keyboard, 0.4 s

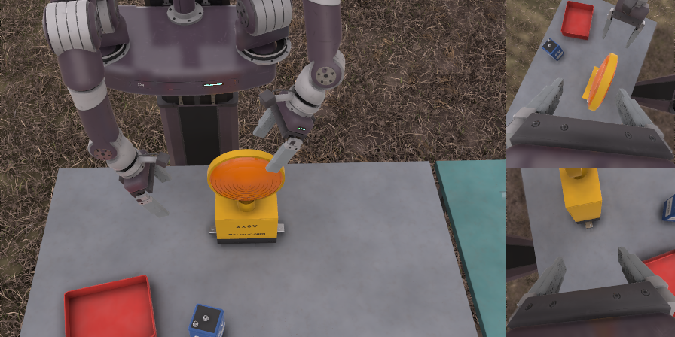R -214 1093 743, 43 90 0, 3 -1 -100, 94. L 33 897 728, -49 86 -18, -25 6 97, 94. Base. Camera 1266, 0 80 60, 100 0 0

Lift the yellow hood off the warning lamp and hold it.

L> a13 f11 w17 i3 e10 l3
